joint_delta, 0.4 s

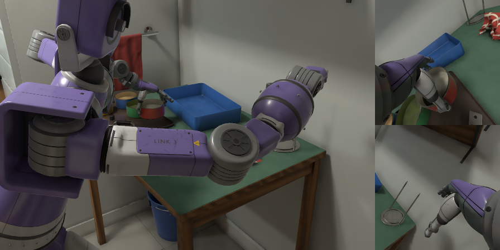R joints 107 1 -62 58 79 -35 -15, 673 198 1065, 30 49 -82, 43 70 57, 96, tips 15 -12 123, 21 106 124, 4 106 125, -13 107 122. L joints 110 134 -109 103 110 -20 -24, 201 637 862, 11 5 -99, -91 -40 -12, 96, tips 18 12 121, 24 -130 110, 3 -102 127, -14 -100 122. Torso joints 389. Base. Camera 275 -794 1461, 4 90 -43, 100 -6 -2

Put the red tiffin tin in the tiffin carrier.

R499500500501499500501500t500500500r500500500 L262468666604316583852500t494477502i500500501m502523500r502517501 B500500500
